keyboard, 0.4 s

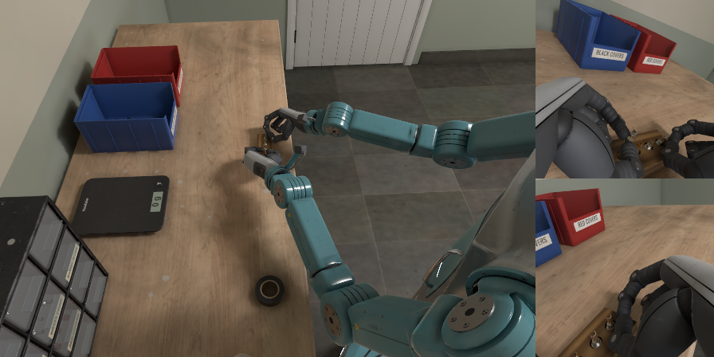R -11 787 777, -72 67 -20, -27 0 96, 0, tips 18 40 103, 22 51 105, 6 45 63. L -15 766 705, 20 47 86, 98 0 -22, 0, tips 18 -35 106, 19 -55 108, 6 -44 69. Camera 809, -1 78 62, 100 1 0

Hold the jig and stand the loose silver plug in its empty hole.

R> index 1 1 0 L> f1 w1 i1 l1
